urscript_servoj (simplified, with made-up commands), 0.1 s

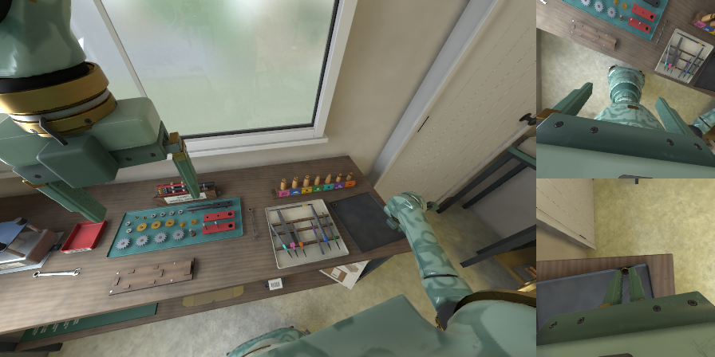R joints 0 25 25 90 31 -99 97, 321 -608 722, 1 -47 -88, -100 -3 1, 12. L joints 145 29 -105 120 158 -95 111, 339 86 1156, 1 -1 -100, 0 -100 1, 110. Torso joints 313. Base. Camera 152 -25 1349, 65 -21 -73, -30 -95 0
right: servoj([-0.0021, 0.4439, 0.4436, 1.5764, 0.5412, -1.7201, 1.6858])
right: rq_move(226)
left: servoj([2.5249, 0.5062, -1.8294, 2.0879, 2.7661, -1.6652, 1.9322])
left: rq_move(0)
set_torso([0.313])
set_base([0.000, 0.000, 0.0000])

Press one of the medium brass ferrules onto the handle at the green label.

right: servoj([0.0200, 0.4322, 0.4474, 1.6125, 0.5528, -1.7809, 1.6918])
right: rq_move(255)
